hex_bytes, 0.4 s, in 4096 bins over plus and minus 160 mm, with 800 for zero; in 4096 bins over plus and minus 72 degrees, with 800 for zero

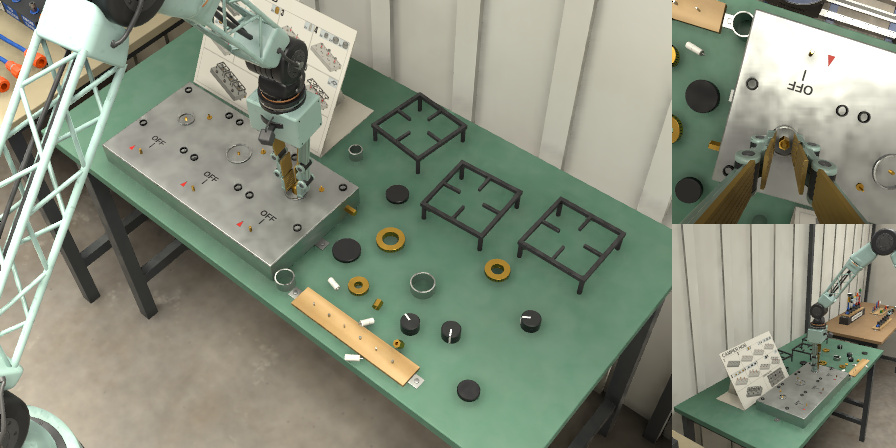R -172 1348 1212, 0 100 0, -83 0 55, 25. Camera 1435, -5 78 63, 100 6 0

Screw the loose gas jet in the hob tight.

7FC7F68048087FA416DB0
